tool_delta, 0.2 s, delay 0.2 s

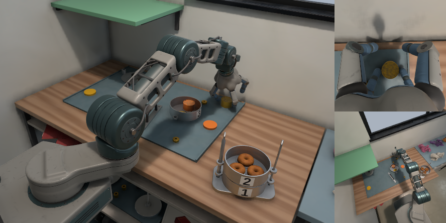R 289 613 1083, 29 87 40, 21 34 -91, 89, tips 0 -54 158, 54 0 158, 0 54 157, -54 0 158. Base. Camera 667, 1 55 84, 100 -2 0

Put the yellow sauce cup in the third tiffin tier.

R500500500500500500485t500508500i492500500m500492500r508500500
